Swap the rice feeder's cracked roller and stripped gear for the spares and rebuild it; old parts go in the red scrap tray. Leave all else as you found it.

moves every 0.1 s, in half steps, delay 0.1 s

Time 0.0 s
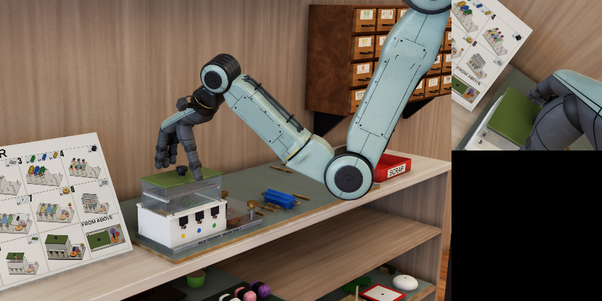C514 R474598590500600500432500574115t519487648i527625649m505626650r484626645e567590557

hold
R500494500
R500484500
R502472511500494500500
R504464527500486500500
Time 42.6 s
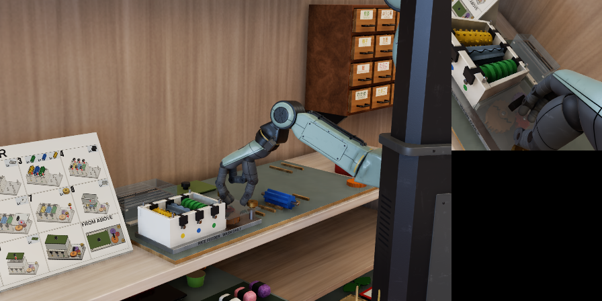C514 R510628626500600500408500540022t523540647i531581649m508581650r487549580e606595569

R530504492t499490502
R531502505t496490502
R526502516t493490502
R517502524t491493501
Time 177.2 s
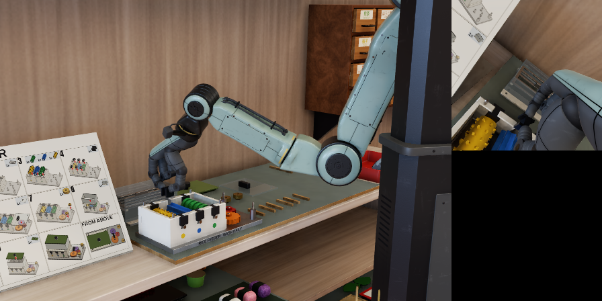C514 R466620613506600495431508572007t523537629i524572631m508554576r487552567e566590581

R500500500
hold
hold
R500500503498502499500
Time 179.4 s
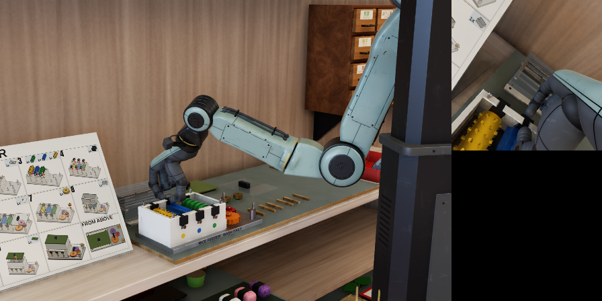C514 R466627613506600494431509572011t523534629i524575631m508554576r487552567e568591581

Rt500497500m500498509r500497508
Rt500501500m500498509r500497508
Rt500502500i500501500m500500507r500499506
Rm500501505r500500504
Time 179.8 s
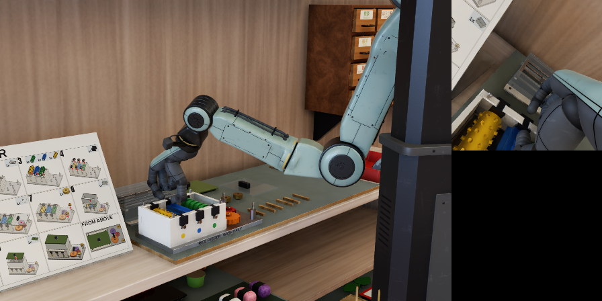C514 R466627613506600494431509572017t522530629i523582630m508551585r487548576e568591581

hold
hold
R502492501r500500501
R502484501
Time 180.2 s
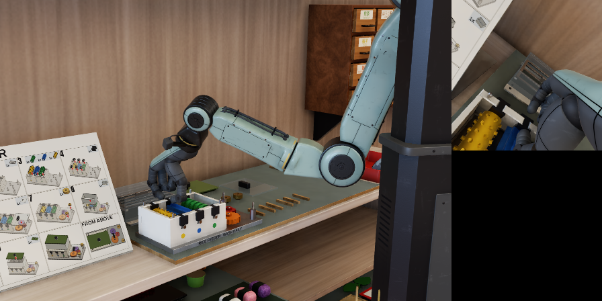C514 R466626613506600494431509572018t522531629i523582630m508552589r487549579e568591581

R500472500
R498464499
R498468499
R500480500
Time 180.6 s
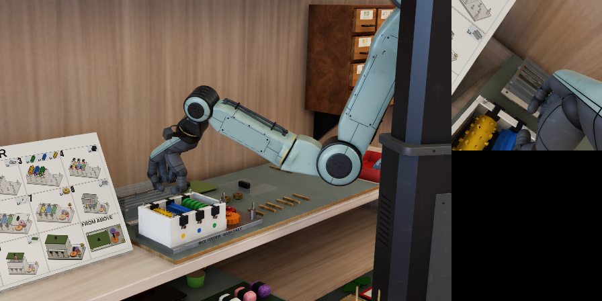C514 R466620613506600494431508572017t523531629i523582630m508552589r487549580e566590581

R502490501
hold
R500500500
hold
Ri500500501
Rt500497504i499505507m499500505
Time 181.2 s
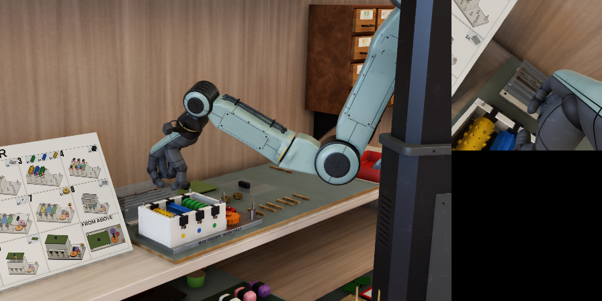C514 R466618613506600494431509572017t523531629i523582630m508552589r487549580e565590581

Rt500486515i500518517m498506527
Rt501469519i501533518m498533551
Rt499466514i504533510m501563551
Rt497473504i505518502m501559530
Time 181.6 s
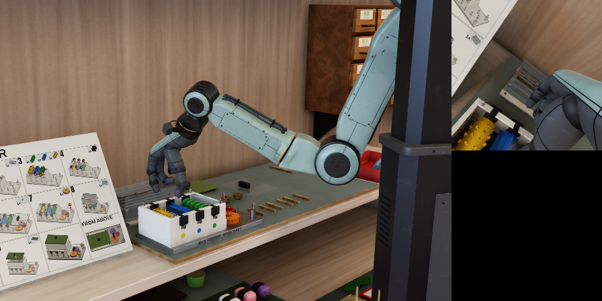C514 R466618613506600494431509572064t523508647i523611650m507570632r487549580e565590581

Ri507509499m501540508
Rt498494498m501518500
hold
hold
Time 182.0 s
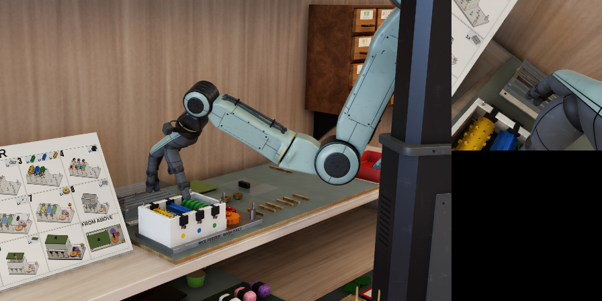C514 R466618613506600494431509572115t520488648i531624650m508625650r487549580e565590581

hold
hold
R502488501
R504476508t500507501i500499500m500498500
R517472529t500510501i500495500m500494500
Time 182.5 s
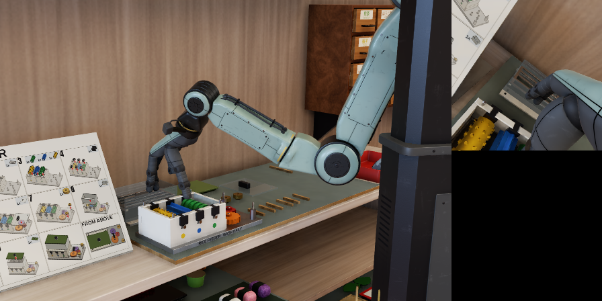C514 R466617613506600494431509572115t520487647i531624650m508626650r487549580e565590581

R529474552t500512501i500493500m500491500
R543484571502500501500t500511500i500493499m500490500
R551494584t500511500m500490500
R553500591502500501500t500511500i500494499m500490500
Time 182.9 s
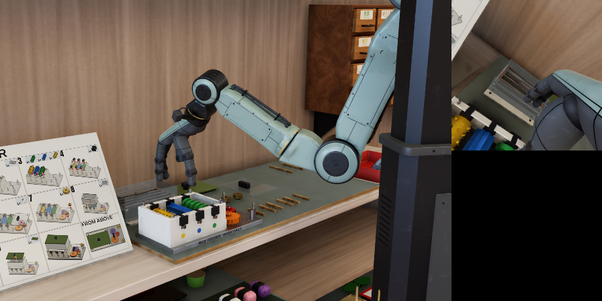C514 R474612626505600495431508572092t520502649i531612651m508615650r487549580e569590586

R553500591503500502500t500511500i500493499m500489500
R553500591503500502500t500511500i500491500m500489500
R553500591t500504500i500490500m500489500
R553500591503500502500t500503500i500489500m500490500
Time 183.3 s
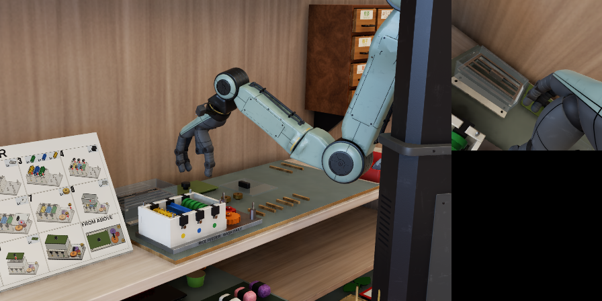C514 R486612646504600495431506572067t520516649i530603650m508601650r487549580e574591591

R553500591t500502500i500495500m500495500
R553500591503500502500i500496500m500497500
R553498591t500499500i500499500
R555500589504500501500t500503500i500497500m500497500r500500499
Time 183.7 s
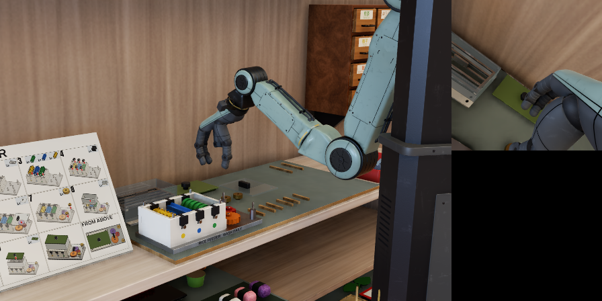C514 R497612667502600497430503571057t520518649i530595650m508594650r487549580e577591597

R553500591t500501500i500499500m500499500r500499500
R553498591503500502500r500499500
R552504590t500501500i500499500r500500501
R547524582503500502500
